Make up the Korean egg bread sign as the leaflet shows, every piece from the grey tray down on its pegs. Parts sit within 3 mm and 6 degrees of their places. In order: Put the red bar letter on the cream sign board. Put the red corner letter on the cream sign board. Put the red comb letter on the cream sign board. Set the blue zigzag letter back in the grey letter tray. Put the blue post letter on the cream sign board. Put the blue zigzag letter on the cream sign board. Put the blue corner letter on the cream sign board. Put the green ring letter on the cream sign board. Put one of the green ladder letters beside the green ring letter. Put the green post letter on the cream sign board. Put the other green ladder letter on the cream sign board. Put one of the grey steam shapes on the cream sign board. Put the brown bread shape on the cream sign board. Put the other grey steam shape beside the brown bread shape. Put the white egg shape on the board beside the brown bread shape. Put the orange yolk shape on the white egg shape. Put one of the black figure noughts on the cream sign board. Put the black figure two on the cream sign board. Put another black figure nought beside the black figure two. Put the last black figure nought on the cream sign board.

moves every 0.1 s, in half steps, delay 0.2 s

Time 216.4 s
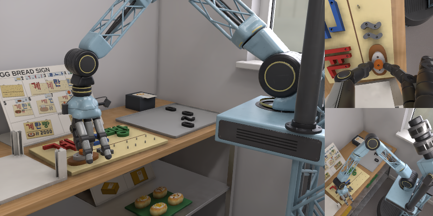C515 R441608526500600500559501419024t500474676i530615665m500521678r470611667e514463574

hold
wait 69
Rt500501500i500501499m500497499
R502498501t500501500i500501500m500499500
Rt500499500m500501500
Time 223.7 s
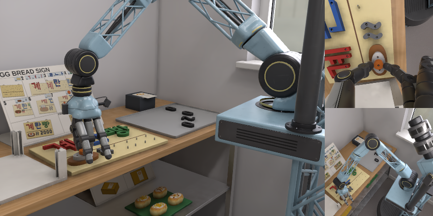C515 R441608526500600500559500419024t500474676i530615665m500521678r470611667e514463574

Ri500501499
Rt500499500m500501500
R500496500t500498500i500499501m500501500
R502484504t500496500m500504500
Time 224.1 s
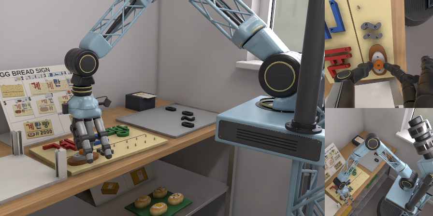C515 R441608527500600500559501419026t500473676i530616665m500523678r470611667e514462574

R506472516500504500500t500492500i500504497m500509500r500506496
R520474545500510500500i500507494m500509500r500509493e535482527
R531486578500516500500i500508493r500510492e546480539
R543496606498522499500r500507494
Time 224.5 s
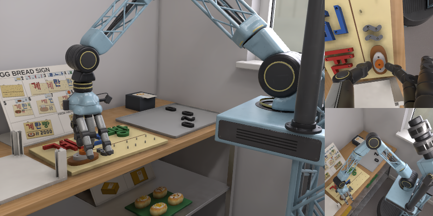C515 R442604530500600501556501417039t500467676i530619662m500530678r470616664e518460576

R550498620498524499500r500505496
R553498627500526500500i500505496
R553500627500526500500
R553500627501528498500i500505496
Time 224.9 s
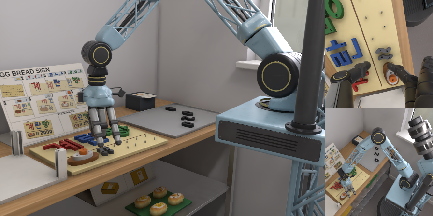C515 R453603556499600500540500409044t500465676i530622660m500533678r470624657e530455585

R552500629501528498500i500502498
R555500628500526500500
R555500628500526500500i500501499r500500499
R555500628500528500500
